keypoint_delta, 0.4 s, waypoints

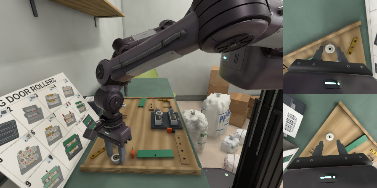R -126 318 803, 0 100 0, 75 0 67, 45. L -100 372 385, 0 100 0, -83 0 55, 45. Base. Camera 1221, -1 36 93, 100 4 0

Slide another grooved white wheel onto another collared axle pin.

R500500500 L499500499539500476463500526 B500500500
